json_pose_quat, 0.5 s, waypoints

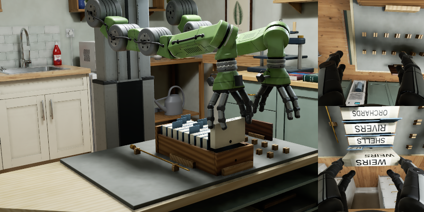R 734 -130 162, 14 0 -99, 1 100 0, 120, tips 18 -68 146, 18 68 146, -18 49 149, -18 -50 150. L 700 105 152, 1 0 -100, -100 -1 -1, 126, tips 18 74 147, 18 -74 146, -18 -74 146, -18 74 146. Base. Camera 1606 -1000 446, -81 56 -19, 58 82 -3
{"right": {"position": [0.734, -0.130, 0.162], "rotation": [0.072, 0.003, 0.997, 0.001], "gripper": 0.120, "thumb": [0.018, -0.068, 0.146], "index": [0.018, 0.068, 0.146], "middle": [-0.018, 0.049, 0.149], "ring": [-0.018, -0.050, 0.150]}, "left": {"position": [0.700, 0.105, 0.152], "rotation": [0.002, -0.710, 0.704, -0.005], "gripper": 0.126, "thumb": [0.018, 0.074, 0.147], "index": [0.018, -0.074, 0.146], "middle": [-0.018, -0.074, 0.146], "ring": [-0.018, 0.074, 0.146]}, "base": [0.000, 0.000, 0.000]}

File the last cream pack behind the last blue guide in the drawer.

{"right": {"position": [0.729, -0.130, 0.149], "rotation": [0.069, 0.005, 0.998, -0.005], "gripper": 0.105, "thumb": [0.018, -0.056, 0.149], "index": [0.018, 0.049, 0.150]}, "left": {"position": [0.699, 0.105, 0.152], "rotation": [0.003, -0.710, 0.704, -0.005]}}
